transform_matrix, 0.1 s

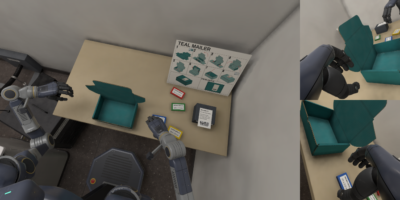R 394 -246 1001, 10 10 -99, 71 70 14, 67, tips 15 6 125, 21 88 125, 4 88 125, -13 88 121, -27 91 109. L 449 242 1042, 12 -51 -85, -50 71 -49, 35, tips 15 -21 124, 21 -72 125, 4 -72 125, -13 -73 122, -27 -75 109. Base. Camera 263 -257 1883, 31 7 -95, 23 -97 0
right matrix: -0.702 0.705 0.098 0.394 0.712 0.696 0.096 -0.246 0.000 0.137 -0.991 1.001; gripper: 0.067; thumb: 0.015 0.006 0.125; index: 0.021 0.088 0.125; middle: 0.004 0.088 0.125; ring: -0.013 0.088 0.121; little: -0.027 0.091 0.109
left matrix: -0.855 -0.505 0.120 0.449 -0.489 0.709 -0.508 0.242 0.171 -0.493 -0.853 1.042; gripper: 0.035; thumb: 0.015 -0.021 0.124; index: 0.021 -0.072 0.125; middle: 0.004 -0.072 0.125; ring: -0.013 -0.073 0.122; little: -0.027 -0.075 0.109
base: 0.000 0.000 0.000

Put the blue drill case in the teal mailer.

right matrix: -0.696 0.711 0.098 0.396 0.718 0.689 0.095 -0.245 0.001 0.137 -0.991 1.000; gripper: 0.068; thumb: 0.015 0.005 0.124
left matrix: -0.855 -0.504 0.121 0.449 -0.490 0.708 -0.509 0.242 0.170 -0.494 -0.852 1.042; gripper: 0.036; thumb: 0.015 -0.022 0.124; middle: 0.004 -0.071 0.124; ring: -0.013 -0.072 0.122; little: -0.027 -0.074 0.109
